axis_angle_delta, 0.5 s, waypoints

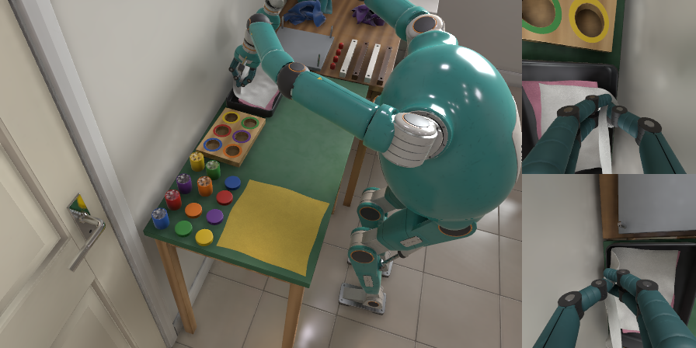R 642 -313 114, 31 0 -95, -95 -1 -31, 0, tips 0 0 144, 12 1 146, -12 3 146. L 643 -115 88, 30 0 -95, 95 0 30, 0, tips 0 0 143, 12 -4 147, -12 -4 147. Base. Camera 181 1010 1009, 21 -62 -76, -94 -33 1

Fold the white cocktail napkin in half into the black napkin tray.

right position: -2.3 -0.3 -2.3; thumb: 0.0 2.9 -2.2; index: 0.0 -2.4 -1.5; middle: 0.0 -2.4 -1.5
left position: -2.1 -0.1 -1.7; rotation: -0.20 0.79 0.57 0.1; thumb: 0.0 -2.6 -1.9; index: 0.0 2.5 -1.5; middle: 0.0 2.7 -1.7
base: 0.0 0.0 0.0
